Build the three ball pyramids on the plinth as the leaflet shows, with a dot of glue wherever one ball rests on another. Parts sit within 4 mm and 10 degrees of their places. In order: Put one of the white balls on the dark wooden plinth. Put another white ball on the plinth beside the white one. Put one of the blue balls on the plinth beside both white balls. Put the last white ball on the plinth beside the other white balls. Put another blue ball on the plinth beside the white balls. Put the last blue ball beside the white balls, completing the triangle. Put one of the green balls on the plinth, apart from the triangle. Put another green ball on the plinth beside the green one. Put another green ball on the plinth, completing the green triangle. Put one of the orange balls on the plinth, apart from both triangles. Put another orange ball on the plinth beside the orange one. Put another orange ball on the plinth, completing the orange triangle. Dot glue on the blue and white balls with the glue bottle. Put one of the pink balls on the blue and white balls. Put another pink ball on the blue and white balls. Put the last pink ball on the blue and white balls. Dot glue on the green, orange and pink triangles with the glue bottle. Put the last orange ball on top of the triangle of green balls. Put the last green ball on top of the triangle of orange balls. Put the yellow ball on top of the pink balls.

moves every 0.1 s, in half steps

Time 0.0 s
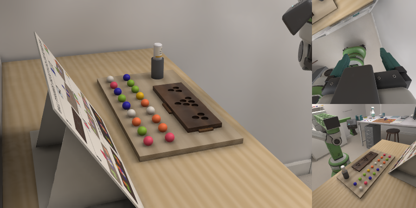C526 R557567617500600500490500599094e632549623

hold
R492502493
R481506485500498500495
R460512469500496500500
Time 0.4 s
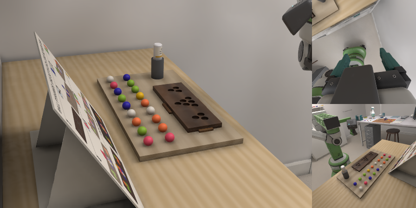C526 R554568615500600500489500599089e631549623

R439518454500496500493e440502502
R424522443500494500500e424504499
R418524438500494500497e420500493
R418524436500494500500e416504490
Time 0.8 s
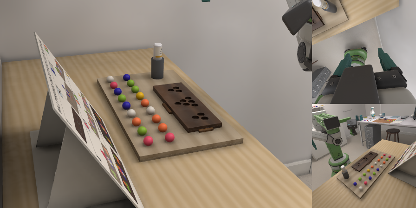C526 R538573603501600500485500599082e616549622

R416524436500494502496e404522494
R416526436500494502500e402526490
R416526436500494500496e409514478
R418524436500494500500e416504468
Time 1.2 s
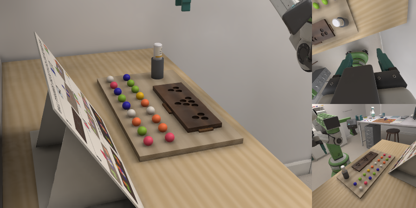C526 R520578589501600500481500598074e596552619

R418524436500494502497e418506463
R416524436500494502500e419510459
R416524436500492502496e417512452
R416526438500492502500e419514449
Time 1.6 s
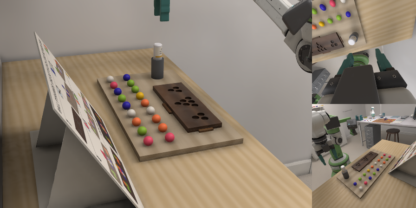C526 R502583576501600500476500597067e578554610

R416526438500494502497e422516443
R416524436500494502500e422516437
R416524436500494502497e425518429
R422524441500494502500e429518427
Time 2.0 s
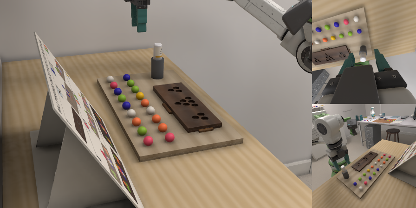C526 R484589563501600500471500596061e561557597

R429522447500494502500e441520430
R443516460500496502500e454516441
R460512473
R475506484500498502500
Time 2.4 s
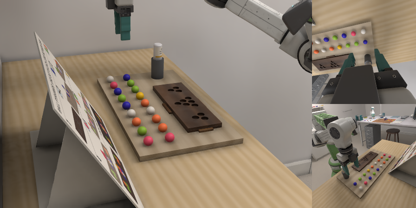C526 R474592555500600500469500595061e550561584

R487504491
hold
R500500500500500500500
R500498500
hold
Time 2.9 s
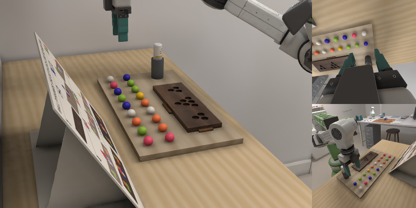C526 R472593554500600500468500595061e549562582

hold
hold
R496516500500500500495
R490536499500500500485
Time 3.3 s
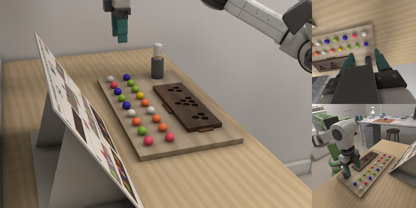C526 R472595554500600500468500595061e549562582

R480564499
R472584496500498500477e486544503
R470594494e484544499
R474584496500500500485
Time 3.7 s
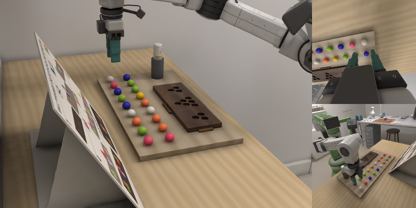C526 R466612553501600500468500595037e545571582

R480564497
R486544499
R492524499
R496512500
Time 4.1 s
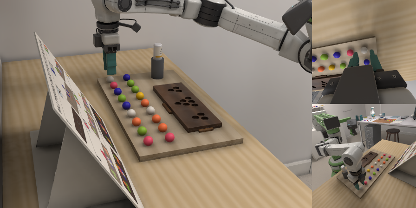C526 R464621553501600500468500595035e543577582

hold
hold
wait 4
R502512500
R502524502
